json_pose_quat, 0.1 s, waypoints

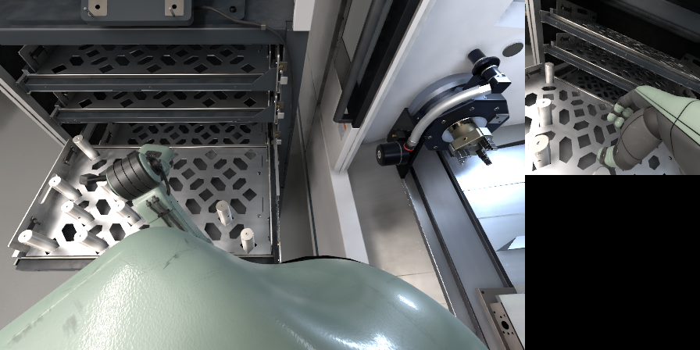R 120 527 231, -16 20 -97, 70 71 4, 53, tips 19 21 149, 31 93 150, 8 92 150, -14 48 80. Base. Head 45 57. Camera 79 50 811, 38 38 -84, 71 -71 0
{"arm": {"position": [0.120, 0.527, 0.231], "rotation": [0.111, -0.374, -0.918, -0.066], "gripper": 0.053, "thumb": [0.019, 0.021, 0.149], "index": [0.031, 0.093, 0.150], "middle": [0.008, 0.092, 0.150], "ring": [-0.014, 0.048, 0.080]}, "base": [0.000, 0.000, 0.000], "head": [0.784, 0.996]}

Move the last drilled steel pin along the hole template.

{"done": true}
